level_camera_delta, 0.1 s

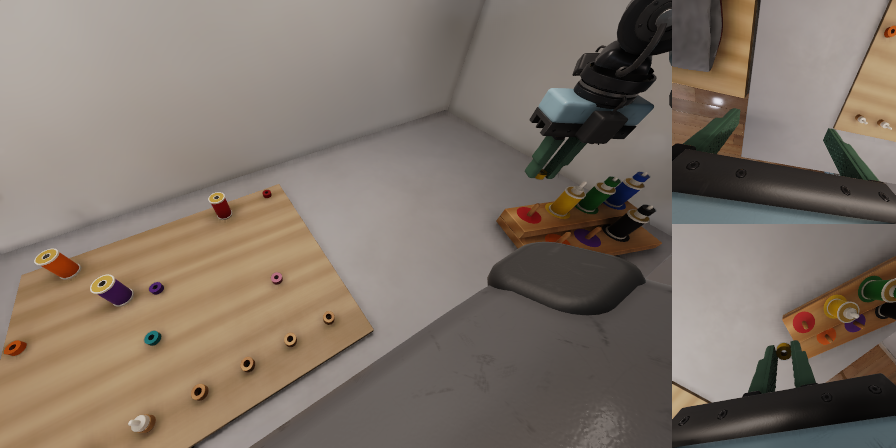R 349 267 343, -1 100 0, 100 1 -7, 19. L -545 239 -147, 0 100 0, 87 0 50, 110. Base. Head -30 50. Camera 419, 0 77 64, 100 0 0

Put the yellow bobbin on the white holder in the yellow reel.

R553494504500500499481 L500500500500500500500 B500500500 E500500
